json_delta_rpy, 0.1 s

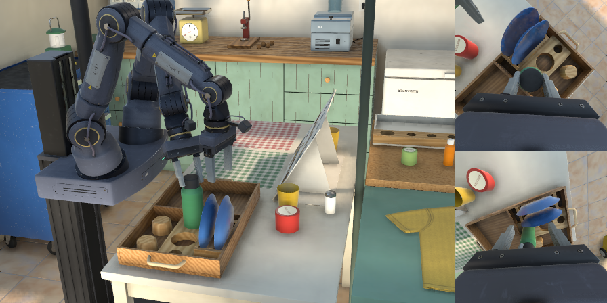R 482 -261 236, 0 0 -100, -26 -97 0, 72. L 379 -212 176, 31 -37 -87, -76 -64 0, 45. Base. Camera 894 -1523 844, -27 88 -38, 96 28 -4

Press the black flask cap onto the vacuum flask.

{"left": {"position": {"x": 0.1, "y": -0.3, "z": 4.1}, "grip": 0.32}}
